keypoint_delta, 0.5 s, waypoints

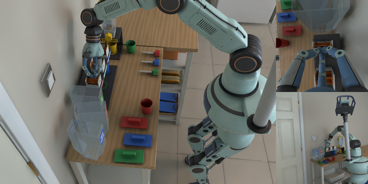R -205 879 840, -5 89 -46, -78 25 57, 1, tips 0 -8 146, 7 3 145, -8 5 147. Base. Camera 1878, -1 76 64, 100 1 0

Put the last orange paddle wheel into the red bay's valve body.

R500507500504499497496501503t500497500i503502500m497502500 B500500500
